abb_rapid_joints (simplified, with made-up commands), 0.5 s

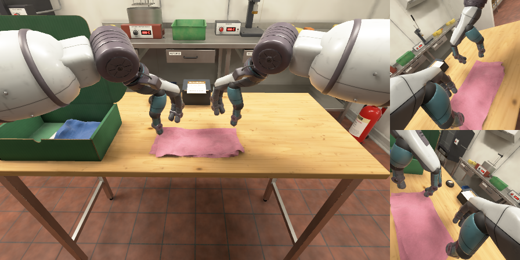R joints 131 47 -91 107 75 -61 33, 783 -101 79, -2 -1 -100, 86 51 -2, 56, tips 21 20 153, 30 96 155, 6 96 154. L joints 124 48 -82 114 71 -67 37, 739 83 80, -2 1 -100, -85 52 2, 56, tips 22 -20 153, 30 -96 155, 6 -96 155. Torso joints 291. Base. Head 0 37. Camera 261 0 414, 80 0 -60, 0 -100 0
T_ROB_R: MoveAbsJ [130.6,47.3,-90.6,107.0,75.3,-61.1,33.4], v10, fine, tool0;
T_ROB_R: g_MoveTo 56.3;
T_ROB_R: Set_thumb [21.3,19.5,153.4];
T_ROB_R: Set_index [29.7,96.1,154.6];
T_ROB_R: Set_middle [6.2,96.3,154.4];
T_ROB_L: MoveAbsJ [123.8,48.2,-81.8,113.9,70.7,-67.2,37.4], v10, fine, tool0;
T_ROB_L: g_MoveTo 55.7;
T_ROB_L: Set_thumb [21.7,-19.9,153.4];
T_ROB_L: Set_index [30.0,-96.1,154.8];
T_ROB_L: Set_middle [5.7,-95.9,154.7];
Set_torso [290.6];
Set_base [0.0,0.0,0.0];
Set_head [0.0,37.2];

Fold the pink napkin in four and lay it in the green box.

T_ROB_R: MoveAbsJ [128.3,46.6,-88.0,103.6,85.8,-56.9,11.8], v40, fine, tool0;
T_ROB_R: g_MoveTo 56.1;
T_ROB_R: Set_thumb [21.4,19.1,153.5];
T_ROB_R: Set_index [29.7,96.2,154.5];
T_ROB_R: Set_middle [6.2,96.5,154.4];
T_ROB_L: MoveAbsJ [123.1,48.4,-80.9,113.5,79.7,-62.4,19.3], v60, fine, tool0;
T_ROB_L: g_MoveTo 55.5;
T_ROB_L: Set_thumb [21.8,-19.2,153.4];
T_ROB_L: Set_index [30.2,-96.7,154.7];
T_ROB_L: Set_middle [5.5,-96.0,154.9];
